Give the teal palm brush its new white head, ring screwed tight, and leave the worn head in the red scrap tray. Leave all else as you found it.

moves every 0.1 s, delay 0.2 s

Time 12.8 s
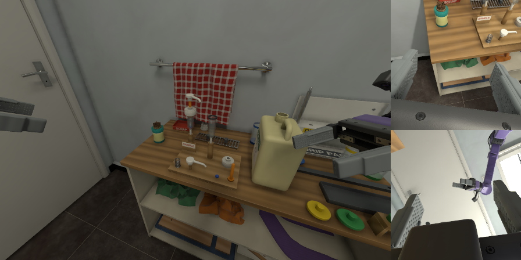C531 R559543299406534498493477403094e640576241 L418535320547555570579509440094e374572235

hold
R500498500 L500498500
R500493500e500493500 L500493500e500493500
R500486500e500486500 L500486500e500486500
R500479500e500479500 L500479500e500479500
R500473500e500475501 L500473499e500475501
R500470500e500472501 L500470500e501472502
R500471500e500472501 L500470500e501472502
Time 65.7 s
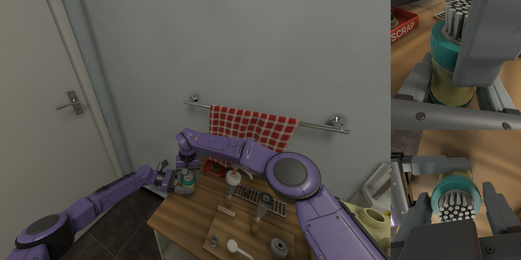C531 R498630359500600500598500520068e557561301 L502640358597522491491500400054e415604290

R500500499500500500482
hold
hold
hold
hold
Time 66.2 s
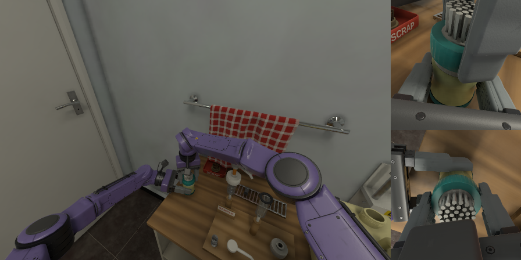C531 R498631359500600500597500522059e558561301 L502640358597522491491500400054e415604290

hold
R500500500500523499500e496497498 L500500500500497500500
R500500500500546499500 L500500501500493500500
R500500500500562500500 L499500501500491501500
R499500500500565500500 L499500501500490501500
R500500500500566500500 L499500501500490500500
R500500500500566500500 L500500501500491500500
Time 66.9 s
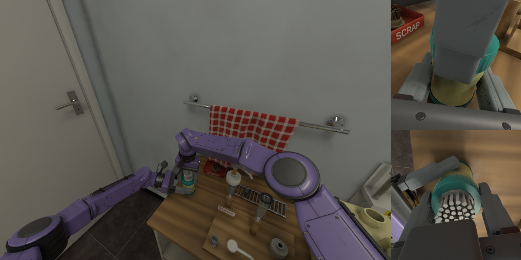C531 R498631359500600500591500459059e557560300 L502640359597523501501500400054e410604288

R500500500500566500500e497497498 L500500501500491500500
R500500501500566500500 L500500501500491500500
R500500501500566500500 L499500501500490500500
R499500500500566500500 L499500501500490500500
R500500500500566500500 L499500501500491500500
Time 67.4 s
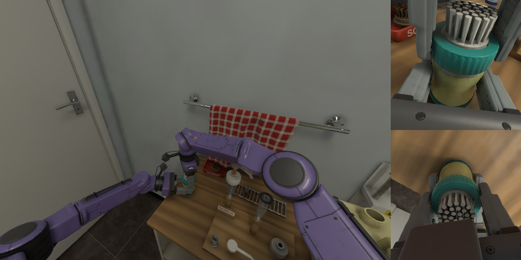C531 R498631359500600500512500401059e555559300 L502639359596523515516500401054e404603284

R500500500501567500500 L499500500501491499500
R500500500501567500500e497495498 L500500501500491499500
R500500501500567500500 L499500501500491500500
R500500501500566500500 L499500501500491500500
R501500500501566500500 L499500500500490500500
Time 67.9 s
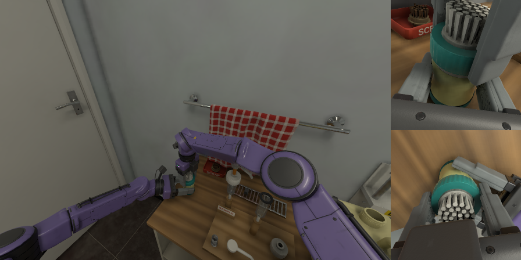C531 R498631359500600500421500439059e554558299 L502639360593523529530500405054e401603281

R501500500501566500500 L500500500500490500500
R501500500500566500500e497494497 L499500500500490500500
R500500501500566500500 L499500501500491499500
R500500501501566500500 L499500501500491499500
R500500501501567500500 L499500501500491500500
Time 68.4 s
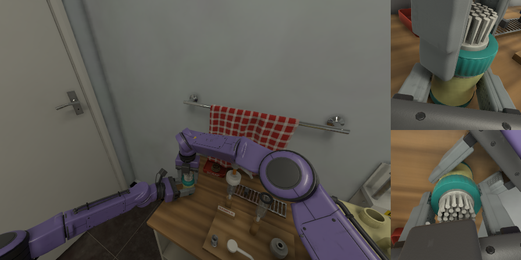C530 R498631359500600499407500537059e552557298 L502640360587523543544500410054e398604279

R501500500501567500500 L499500500500491500500
R501500500500566500500 L499500500500491500500
R501500500500566500500 L499500500500491500500
R500500501500566500500e492495495 L499500501500490500500
R500500500500566499500 L499500501500490500500
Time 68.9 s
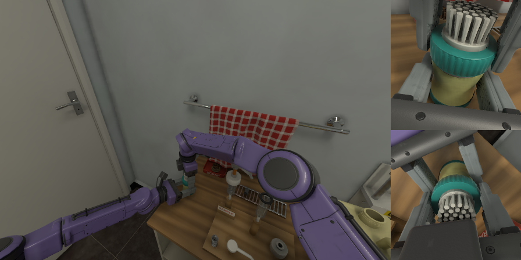C530 R499632359500600500484500599059e551555298 L502640361580523555557500418054e397606277

R500500500500566499500 L499500500500490500500
R500500500500564500500 L498500500500491500500
R500500500500553500500 L499500500500493500500
R501499500500540500500 L499500500500495500500
R500499500500527500500 L499500500500497500500
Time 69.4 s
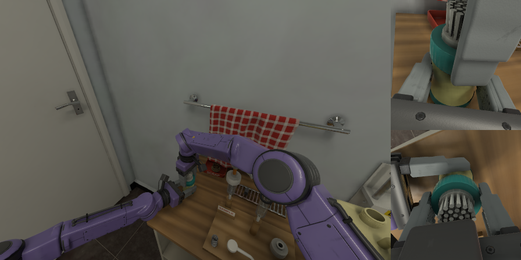C531 R498631359500600500573500568059e548553296 L501639361571523566568500427054e397607276

R500499500500520500500 L499500500500497500500
R500499500500513500500
hold
L500500501500497500490
hold
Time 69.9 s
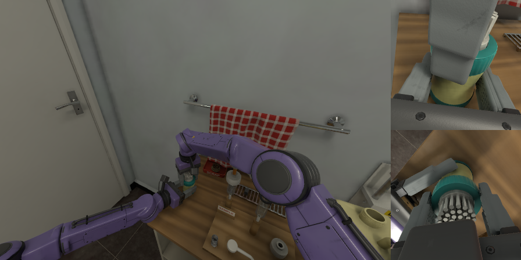C531 R499631359500600500589500546058e548553295 L501639361570523568569500428053e397608275

hold
R500499500500502500490
hold
hold
hold
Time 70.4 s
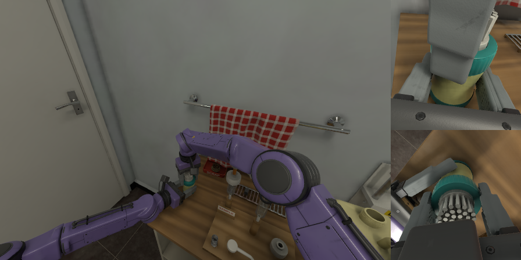C531 R499631359500600500589500546058e548553295 L501639361570522568570500428053e397608275

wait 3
L499500501500495500500
L499500501500493500500e502501501
L499500501500491500500
L499500501500491500500
L499500500500493500500
hold
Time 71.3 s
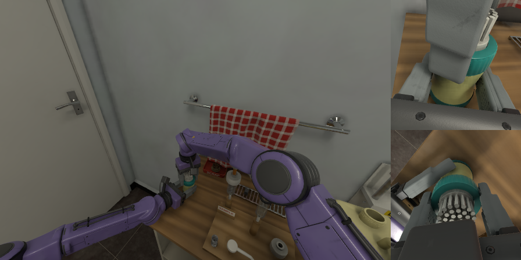C531 R499632359500600500588500547057e548553295 L501640361564522573575500434053e397609275

hold
hold
R500499500500502500500 L500500500500498500500
R500499500500500500527 L500500500500500500531
hold
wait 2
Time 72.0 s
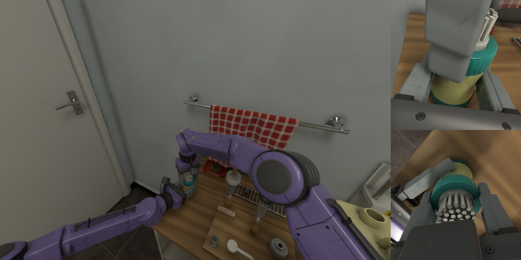C531 R499632359500600500588500548077e548553295 L501640361564523573575500434077e397609276

R500498500 L500499499
R500487500500498500500 L494496492499500501500
R500474500500497500500 L486492484
R500466500500496500500 L478486476497500503500
R501466498501496501500 L475481471495499504500
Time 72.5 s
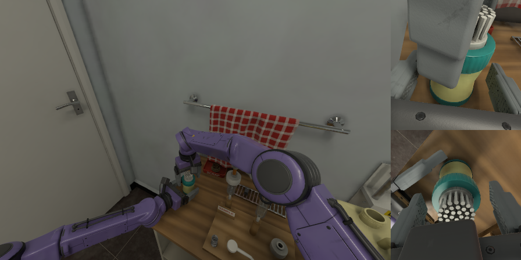C531 R498627359500600500587500549084e548551294 L499639359564524573576500435084e395607274

R504467495505494503500 L475479473494499505500
R507468490509492505500 L479480476493499505500
R510468486513491507500 L482482480494500505500
R510468483515490508500e540456471 L486484482494500505500
R511469482517490509500e541460468 L487486485495500504500
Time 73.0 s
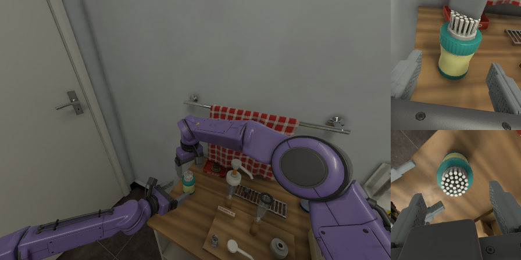C531 R501613356494599509582499557084e556539289 L489630347561534572576499435084e385592267

R510471481517490508500e539466466 L489487487495500504500
R509475483515491507500e532472467 L491489490496500503500
R508479485512493505500e521478470 L493491492497500503500
R505487491508496503500e511486480
R502494496e505494490 L498498498
